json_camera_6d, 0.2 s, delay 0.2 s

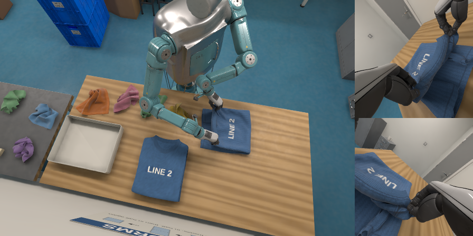R 204 134 1126, 20 42 89, 93 21 -31, 0, tips 13 48 121, 21 51 124, 3 54 124. L 230 -68 1205, 1 37 93, -89 -42 18, 0, tips 16 -45 121, 20 -60 125, 3 -57 124. Base. Camera 1982, -1 -37 -93
{"right": {"position": [0.204, 0.134, 1.126], "rotation": [0.312, -0.885, 0.346, 0.929, 0.207, -0.308], "gripper": 0.000, "thumb": [0.013, 0.048, 0.121], "index": [0.021, 0.051, 0.124], "middle": [0.003, 0.054, 0.124]}, "left": {"position": [0.230, -0.068, 1.205], "rotation": [-0.452, 0.831, -0.323, -0.892, -0.416, 0.179], "gripper": 0.000, "thumb": [0.016, -0.045, 0.121], "index": [0.020, -0.060, 0.125], "middle": [0.003, -0.057, 0.124]}, "base": [0.000, 0.000, 0.000]}

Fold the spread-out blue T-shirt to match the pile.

{"right": {"position": [0.179, 0.146, 1.155], "rotation": [0.312, -0.885, 0.345, 0.929, 0.208, -0.307], "gripper": 0.000, "thumb": [0.020, 0.077, 0.103], "index": [0.019, 0.029, 0.112], "middle": [0.005, 0.043, 0.118]}, "left": {"position": [0.205, -0.057, 1.234], "rotation": [-0.452, 0.831, -0.325, -0.892, -0.415, 0.180], "gripper": 0.000, "thumb": [0.020, -0.075, 0.103], "index": [0.020, -0.035, 0.113], "middle": [0.004, -0.046, 0.119]}, "base": [0.000, 0.000, 0.000]}
